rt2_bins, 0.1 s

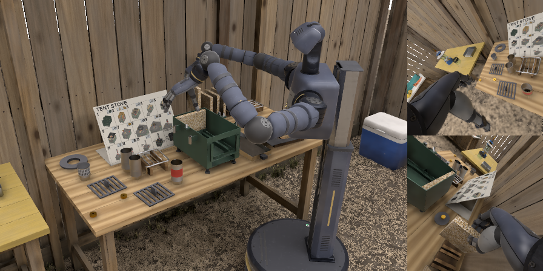R 591 -499 975, 0 0 -100, 77 64 0, 14, tips 17 33 124, 21 62 125, 4 61 125, -13 60 122, -28 59 109. L 566 273 1174, 0 0 -100, -100 0 0, 96, tips 15 12 123, 21 -106 124, 4 -106 125, -13 -107 122, -28 -104 102. Base. Camera 384 1766 1836, 6 -89 -46, -100 -7 1

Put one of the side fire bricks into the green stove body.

0 132 142 140 128 128 128 254 128 127 128 128 128 128 128 128 128 128 128 128 128 128 128 128 128 128 128 128 128 0 128 128 128 128 128 128 128 128 128 128 128 128 128 128 128 128 128 128
